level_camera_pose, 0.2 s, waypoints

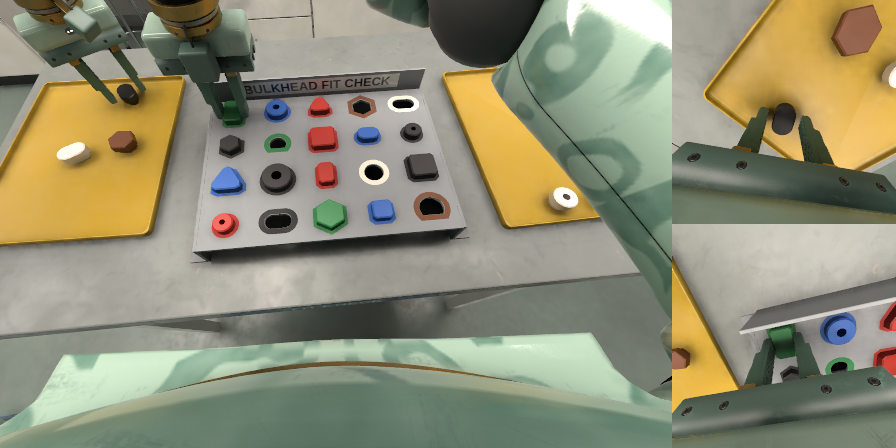R -161 297 328, -2 100 0, 100 2 9, 26. L -376 328 410, -1 100 -1, -80 -1 -60, 41. Base. Head -2 66. Camera 358, 0 91 41, 100 0 0
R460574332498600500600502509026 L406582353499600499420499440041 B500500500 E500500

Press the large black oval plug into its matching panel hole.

R460577332499600499600501509000 L406582353499600499420499440001
